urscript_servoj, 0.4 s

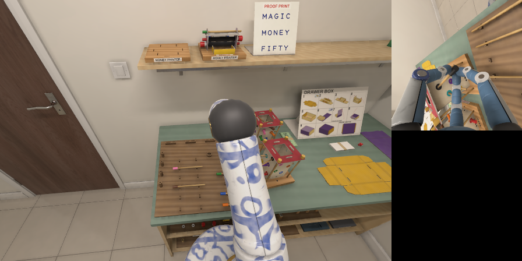R joints -20 38 -20 102 -27 69 -19, 441 -115 944, -35 -61 -71, 67 37 -64, 5, tips 0 -20 146, 6 3 146, -5 2 145. Torso joints 533. Base. Head -2 43. Camera 22 149 1563, 73 -2 -68, -3 -100 0
servoj([-0.3411, 0.6631, -0.3419, 1.7864, -0.4721, 1.2033, -0.3331])
rq_move(245)
set_thumb([0.000, -0.020, 0.146])
set_index([0.006, 0.003, 0.146])
set_middle([-0.005, 0.002, 0.145])
set_torso([0.533])
set_base([0.000, 0.000, 0.0000])
set_head([-0.0286, 0.7535])

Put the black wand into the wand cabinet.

servoj([-0.3181, 0.6763, -0.3465, 1.7625, -0.4781, 1.1979, -0.3568])
rq_move(248)
set_thumb([0.000, -0.008, 0.141])
set_index([-0.009, -0.006, 0.136])
set_middle([0.010, -0.006, 0.136])
set_base([0.000, 0.000, -0.0001])
set_head([-0.0299, 0.7531])
